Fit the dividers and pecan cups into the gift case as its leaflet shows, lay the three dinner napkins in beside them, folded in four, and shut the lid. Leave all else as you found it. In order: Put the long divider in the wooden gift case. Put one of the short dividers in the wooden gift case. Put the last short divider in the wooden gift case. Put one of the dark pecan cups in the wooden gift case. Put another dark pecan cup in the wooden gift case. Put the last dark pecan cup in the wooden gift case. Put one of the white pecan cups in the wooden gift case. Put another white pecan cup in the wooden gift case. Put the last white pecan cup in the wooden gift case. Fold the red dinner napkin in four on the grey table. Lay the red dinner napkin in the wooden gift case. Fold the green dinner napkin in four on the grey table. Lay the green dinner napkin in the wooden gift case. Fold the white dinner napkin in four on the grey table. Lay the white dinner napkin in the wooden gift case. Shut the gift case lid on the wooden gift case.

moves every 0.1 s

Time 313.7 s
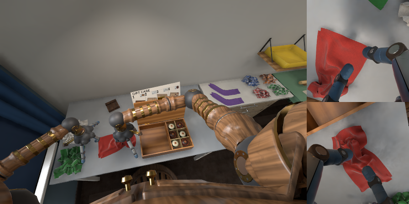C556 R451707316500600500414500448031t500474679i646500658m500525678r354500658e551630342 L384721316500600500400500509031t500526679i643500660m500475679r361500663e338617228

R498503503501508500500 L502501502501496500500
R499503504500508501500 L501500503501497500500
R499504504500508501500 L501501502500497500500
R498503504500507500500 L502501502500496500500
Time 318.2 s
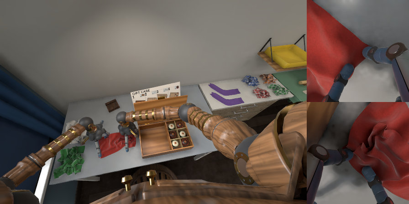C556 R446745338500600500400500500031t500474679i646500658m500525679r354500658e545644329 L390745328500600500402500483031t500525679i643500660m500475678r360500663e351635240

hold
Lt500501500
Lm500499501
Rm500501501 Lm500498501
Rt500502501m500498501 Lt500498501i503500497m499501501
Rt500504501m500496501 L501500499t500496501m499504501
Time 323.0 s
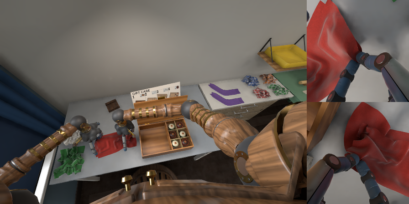C556 R445727332500600500400500500000t500490680i629500671m500509680r371500671e549641333 L389727322500600500402500483000t500509680i615500677m500490680r384500677e344627232

R499479489 L499479488
R500480489500500500500e497495505 L499479488
R500480488500499500500e497494506 L499480488
R499480487500498500500 L499480487
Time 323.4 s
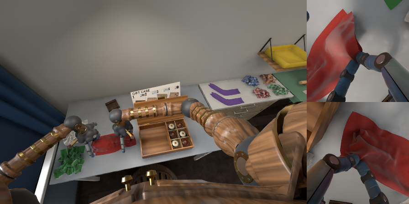C556 R444717327500600501400500499000t500490680i629500671m500509680r371500671e548639335 L388717317500600500402500483000t500509680i615500677m500490680r384500677e341622227

R499480486500497500500 L499480487e496493488
R500480486500496500500 L499480486
R500480486500495499500 L499480486
R499481486500495499500 L499480486
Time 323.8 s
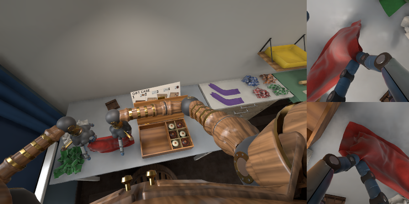C556 R444709322500600501400500494000t500490680i629500671m500509680r371500671e547637336 L387710312500600501402500483000t500509680i615500677m500490680r384500677e339618220

R499481486499496500500 L499480486
R500481486499496500500 L499481486
R500482487500496500500 L500482487
R500484488500496500500 L500483488
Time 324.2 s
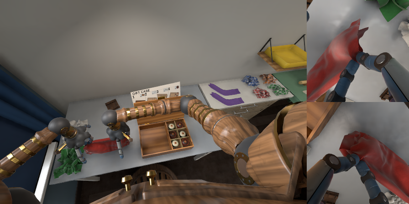C556 R443700316500600501401500487000t500490680i629500671m500509680r371500671e545635338 L386700305500600501402500483000t500509680i615500677m500490680r384500677e337613215

R500486490500497500500 L500486490
R500489492500498500500e494494504 L500489492
R501493495 L500493495
R501496497500499500500 L501496497
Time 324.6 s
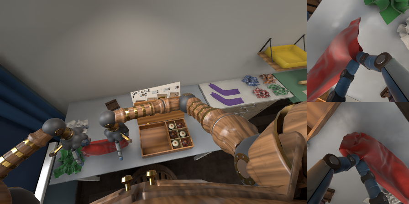C556 R443696313500600501401500483000t500490680i629500671m500509680r371500671e543634339 L386696302500600500402500483000t500509680i615500677m500490680r384500677e336610212

hold
hold
L501499499
hold
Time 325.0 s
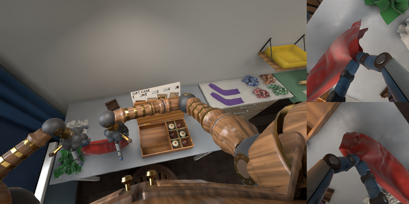C556 R443695312500600501402500483000t500490680i629500671m499509680r371500671e543633339 L386695302500600500402500483000t500509680i615500677m500490680r384500677e336610211

hold
hold
hold
hold
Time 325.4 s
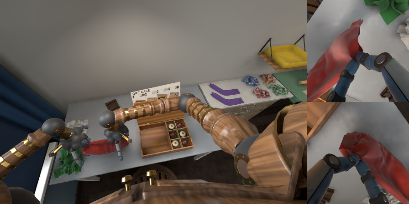C556 R443695312500600501401500483000t500490680i629500671m499509680r371500671e543633339 L386695302500600500402500483000t500509680i615500677m500490680r384500677e336610211

hold
hold
hold
hold
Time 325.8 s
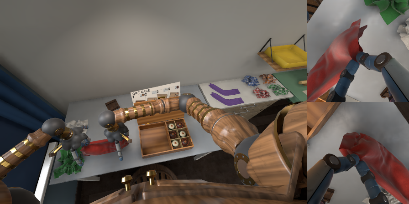C556 R443695312500600501401500483000t500490680i629500671m499509680r371500671e543634339 L386695302500600500402500483000t500509680i615500677m500490680r384500677e336610211

hold
hold
hold
hold
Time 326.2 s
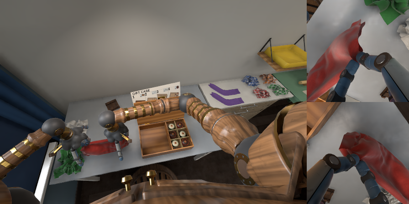C556 R443695312500600501401500483000t500490680i629500671m499509680r371500671e543634339 L386695302500600500402500483000t500509680i615500677m500490680r384500677e336610211

hold
hold
hold
hold
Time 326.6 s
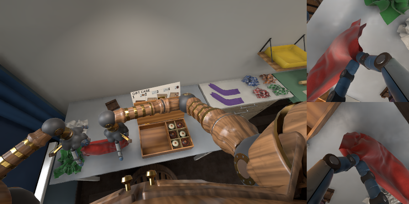C556 R443695312500600501401500483000t500490680i629500671m499509680r371500671e543634339 L386695302500600500402500483000t500509680i615500677m500490680r384500677e336610211

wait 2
R502500498 L502499498
R502500496 L502500496
R502501493 L502502493
R503503490 L503503490
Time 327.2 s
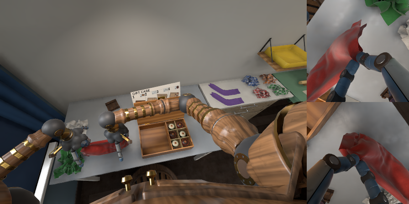C556 R443696311500600500401500483000t500490680i629500671m499509680r371500671e543634338 L386696300500600500402500483000t500509680i615500677m500490680r384500677e336610210

R503505488 L504504488
R504506486 L504506486e498493493
R504507483 L504507483e492482497
R504508482 L504507482e489476500
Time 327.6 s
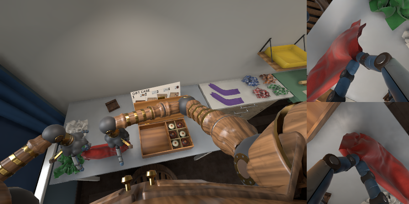C556 R444699305500600501401500483000t500490680i629500671m499509680r371500671e543637336 L387699294500600500402500483000t500509680i615500677m500490680r384500677e335606207

R504508482 L504507482e491478501
R505508483 L504508483e496488496
R504510488 L503509488
R502512494 L502511494
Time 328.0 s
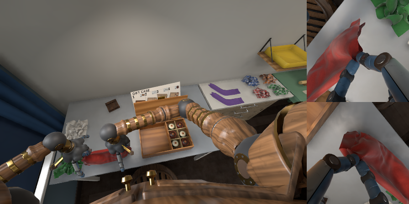C556 R445703298500600501401500483000t500490680i629500671m499509680r371500671e543640334 L388703288500600500402500483000t500509680i615500677m500490680r384500677e333600205

R501513501 L501513501
R500515508 L500514508
R499515512 L499514511
R499514513 L498514512
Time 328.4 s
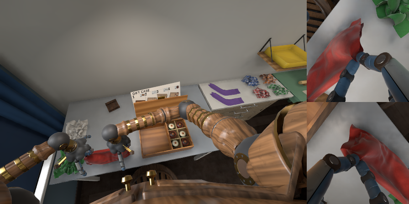C556 R445710301500600501401500483000t500490680i629500671m499509680r371500671e544641333 L388709291500600500401500483000t500509680i615500677m500490680r384500677e334604209

R499512513500500500500 L498513513
R499512513 L499512514
R498512513e499497503 L499512514
R498512514e499496503 L499512513
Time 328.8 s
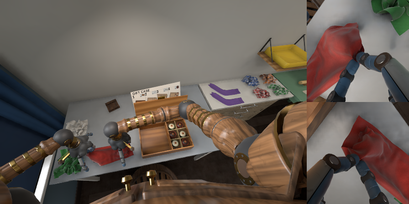C556 R443715307500600500401500483000t500490680i629500671m499509680r371500671e544640333 L386715297500600500402500483000t500509680i615500677m500490680r384500677e334608215

R499512514 L499512513
R499513513 L499512514
R499513513 L498512514
R499512514 L498512514
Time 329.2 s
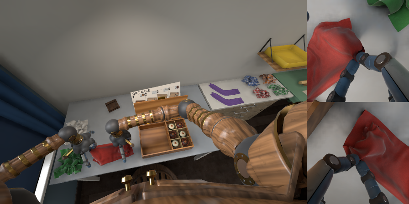C556 R442722314501600500401501483000t500490680i629500671m499509680r371500671e544640333 L385722303500600500401500483000t500509680i615500677m500490680r384500677e336612221

R498512514 L499512513e506513510
R498512514 L499512513e510518506
R498512514 L499512514e509517507
R499512514 L498512514
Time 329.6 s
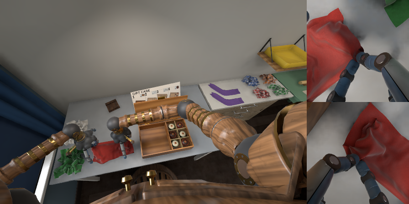C556 R441728320501600500402501483000t500490680i629500671m499509680r371500671e543640333 L384728310500600500401500483000t500509680i615500677m500490680r384500677e339619224

R499512514 L498512514
R499511514 L498511514
R498511515 L499511515
R498510516 L498510515
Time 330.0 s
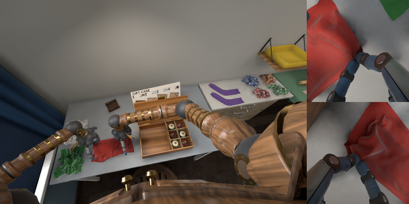C556 R440733327500600500401500483000t500490680i629500671m499509680r371500671e541640333 L383733317500600500401500483000t500509680i615500677m500490680r384500677e341622230

R498510515 L498509515
R498510515 L498510516
R499510516e493496502 L498510516
R499510516e493496503 L498510515
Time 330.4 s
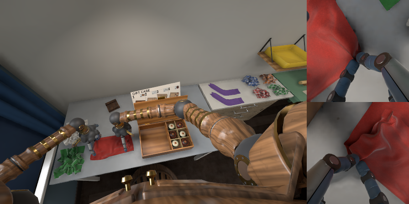C556 R439738335500600500401500483000t500490680i629500671m499509680r371500671e539639333 L382738324500600500401500483000t500509680i615500677m500490680r384500677e343625237

R499509513 L499509513
R499509511 L499509512
R499508509 L499507509
R500506507 L500506506
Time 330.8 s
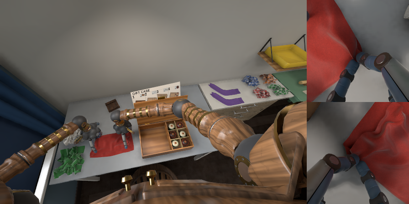C556 R438743340500600500401500483000t500490680i629500671m499509680r371500671e536639333 L381743329500600500401500483000t500509680i615500677m500490680r384500677e345627242

R500504504 L500504504
R501502502 L500502502
hold
R501500499 L501499500
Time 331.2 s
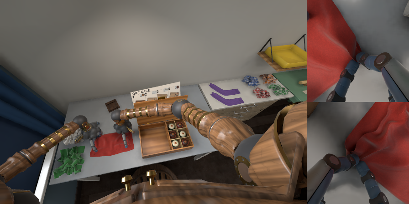C556 R438744342500600500401500483000t500490680i629500671m499509680r371500671e536639333 L380744331500600500402500483000t500509680i615500677m500490680r384500677e346628243

hold
hold
R502500500 L500500499
R503500500t500507494i505500497m501488491r495500497 L499501499t500493494i508500496m500512491r493500496
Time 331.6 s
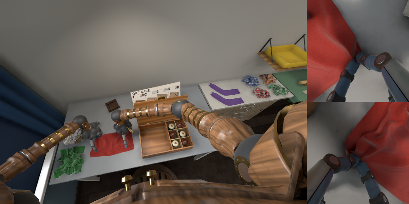C556 R438744342500600500401500483000t500490680i629500671m499509680r371500671e536639333 L380744331500600500402500483000t500509680i616500677m500490680r384500677e346628244

R504500500t500494498i512500491m501504497r488500491 L498500498t500506498i517500491m500496497r483500491
R504501499t500485499i509500493m500516499r491500493 L498500498t500516500i523500486m500486499r479500487
R504500499t500484501i507500495m500518501r493500495 L498499499t500517501i517500489m500483501r482500488
R504499500i505500496r495500496 L498499499t500511501i513500490m500487502r486500489
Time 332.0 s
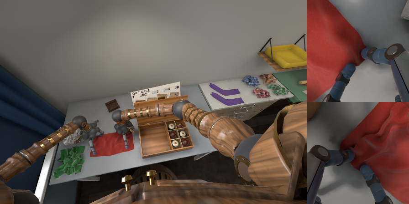C556 R439745342500600500401500483027t500476678i638500665m500523678r362500665e537639332 L379745331500600500401500483028t500525679i639500663m500477678r361500663e346628243

R504499501t500497501i505500496m500506501r495500496 L498499499t500503500i509500493r491500492
R504499500i506500495r494500495 L498499499
R504499500i505500495r495500495 L498498499
R504499500i504500496r496500496 L498498498
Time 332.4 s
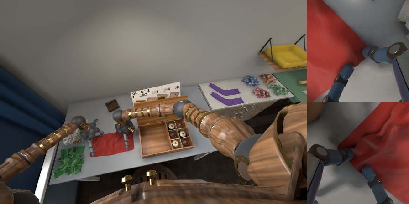C556 R440745342500600500401500483032t500475679i643500661m500526679r357500661e538639332 L377745330500600500401500483032t500526679i646500657m500474679r355500657e345627243

R504498500i503500497r497500497 L499498498
R504497499i503500497r497500497 L499497499
R503496499 L499495499
R502494500 L500494499
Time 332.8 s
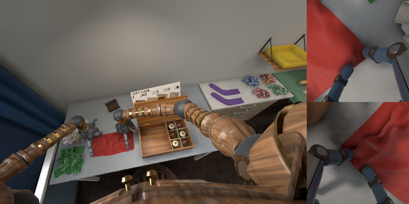C556 R441743342500600500402500483032t500474679i641500662m500526679r359500662e540639333 L377743330500600500402500483032t500526679i646500657m500474679r354500657e345627242

R501490500i503500497r497500497 L501490499
R501487499i503500497r497500497 L502487499
R501485499i503500497r497500497 L501484500
R501484499i506500494r497500497e500493506 L502484500
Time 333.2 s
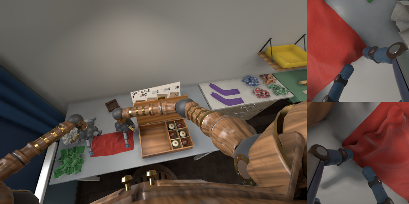C556 R441738342500600501401500483032t500474679i639500664m500526679r361500664e541638334 L377738330500600500402500483032t500526679i646500657m500474679r354500657e343624241

R501490499r497500497 L501490499
Ri507500494
R501499499r495500496
Ri504500497
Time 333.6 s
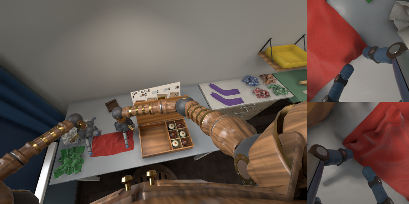C556 R441736342500600500401500483032t500474679i644500659m500526679r361500664e541637335 L377736330500600500402500483032t500526679i646500657m500474679r354500657e342623241

Ri503500497r494500495
R502500498500499500500r495500496
R502499496500498500500r496500496
R502499492500496500500r497500497
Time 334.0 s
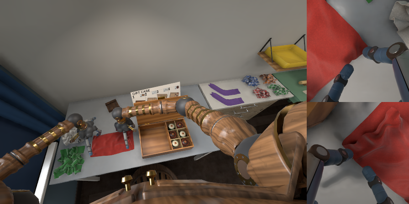C556 R441736341500600500402500480032t500474679i646500657m500526679r356500659e542637335 L377736330500600500402500483032t500526679i646500657m500474679r354500657e342623241

R503499489500494500500
R504499485500491500500
R505498482500489500500
R506498480500488500500
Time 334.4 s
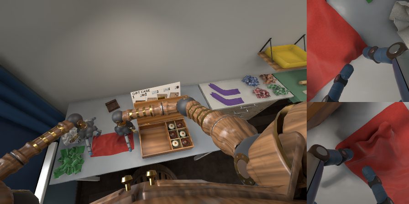C556 R443736334500600501406500466032t500474679i646500657m500526679r354500658e543637335 L377736330500600500402500483032t500526679i646500657m500474679r354500657e342623241

R506498478500487500500
R506498477500487500500e500496504
R505498478500487500500
R505499479499488500500
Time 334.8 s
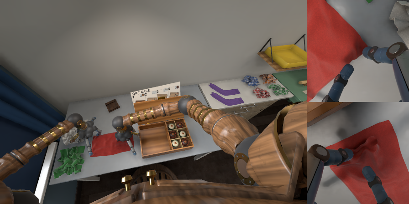C556 R445735325500600501415500448032t500474679i646500657m500526679r354500658e544636337 L377736330500600500402500483032t500526679i646500657m500474679r354500657e342623241

R505499481499489500500
R504498485500491500500
R504499488500493500500
R503499491500495500500
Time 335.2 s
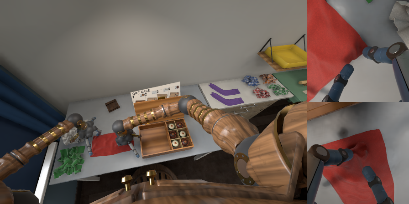C556 R446735319500600501422500437032t500474679i646500657m500526679r354500658e545636337 L377736330500600500402500483032t500526679i646500657m500474679r354500657e342623241

R502499494500497500500
hold
hold
hold
R501501499
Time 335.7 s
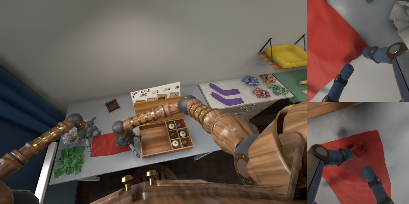C556 R446735318500600501423500436032t500474679i646500657m500526679r354500658e545636337 L377736330500600500402500483032t500526679i646500657m500474679r354500657e342623241

R501503499
R501506499
R502509499
R502511499
